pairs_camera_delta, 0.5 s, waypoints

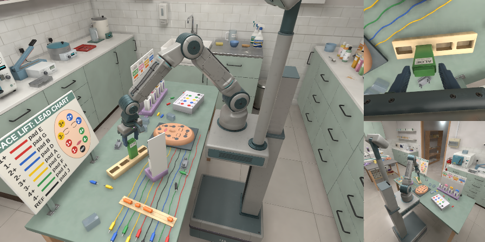R -250 96 1068, -12 73 67, -65 45 -62, 55. Base. Camera 831, -1 -81 -58

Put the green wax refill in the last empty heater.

position x=+0 y=+6 z=+5 rotation rx=+0.0 ry=-0.1 rz=+0.1 grip=-40 | base forward=+0 left=+0 turn_left=+0.0
